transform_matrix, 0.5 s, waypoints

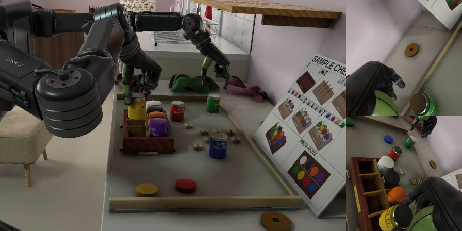R 393 -84 928, 0 0 -100, 72 69 0, 25, tips 15 18 124, 15 73 125, 6 45 63, -11 43 56, -22 42 51. L 674 245 887, 0 1 -100, -90 43 1, 37, tips 15 -11 124, 15 -82 125, 6 -43 74, -10 -40 66, -21 -39 60. Base. Camera 347 -1031 1208, 14 94 -32, 99 -12 6
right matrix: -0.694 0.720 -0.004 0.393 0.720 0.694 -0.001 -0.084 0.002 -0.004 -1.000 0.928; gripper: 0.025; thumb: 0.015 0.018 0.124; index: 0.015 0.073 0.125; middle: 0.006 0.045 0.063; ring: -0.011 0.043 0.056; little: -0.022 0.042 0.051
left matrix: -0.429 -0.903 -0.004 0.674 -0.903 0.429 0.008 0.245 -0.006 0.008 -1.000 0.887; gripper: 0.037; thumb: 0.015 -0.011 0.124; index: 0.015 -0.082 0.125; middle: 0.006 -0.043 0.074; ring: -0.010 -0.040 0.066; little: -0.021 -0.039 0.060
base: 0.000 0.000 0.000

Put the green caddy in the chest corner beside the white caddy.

right matrix: -0.687 0.726 -0.005 0.398 0.726 0.687 -0.002 0.019 0.002 -0.005 -1.000 0.930; gripper: 0.010; thumb: 0.016 0.030 0.122; index: 0.016 0.062 0.123; ring: -0.011 0.043 0.055
left matrix: -0.429 -0.903 -0.004 0.674 -0.903 0.429 0.008 0.246 -0.006 0.007 -1.000 0.887; index: 0.015 -0.083 0.125; middle: 0.006 -0.043 0.073; ring: -0.010 -0.040 0.065
